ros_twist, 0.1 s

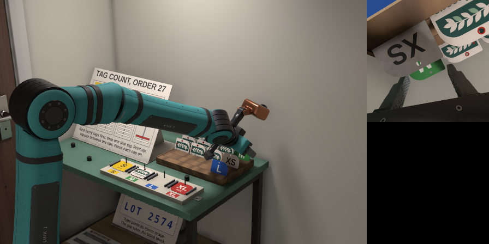R 829 23 60, 76 22 -62, -8 97 24, 68. Camera -355 -1072 786, 60 71 -37, 76 -65 -2

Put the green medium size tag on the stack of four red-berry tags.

twist: {linear: {x: 0.004, y: 0.001, z: -0.001}, angular: {x: 0.00, y: 0.00, z: 0.00}}
gripper: {position: 0.065}
